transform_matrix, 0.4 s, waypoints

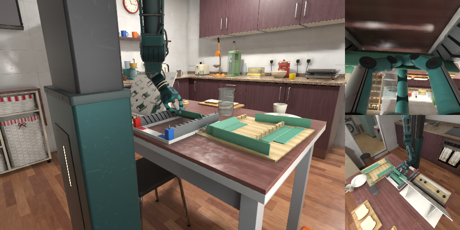R 427 276 72, 57 -3 -82, 38 90 23, 1, tips 0 -8 148, 6 3 148, -10 6 150. Base. Camera -252 -448 322, 64 73 -26, 75 -66 -2
matrix: -0.730 0.376 0.571 0.427 0.440 0.898 -0.029 0.276 -0.523 0.229 -0.821 0.072; gripper: 0.001; thumb: 0.000 -0.008 0.148; index: 0.006 0.003 0.148; middle: -0.010 0.006 0.150
base: 0.000 0.000 0.000

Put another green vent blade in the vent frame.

matrix: -0.730 0.377 0.570 0.439 0.440 0.897 -0.029 0.277 -0.523 0.230 -0.821 0.054; gripper: 0.005; thumb: 0.000 0.004 0.140; index: -0.013 -0.008 0.133; middle: 0.013 -0.008 0.132
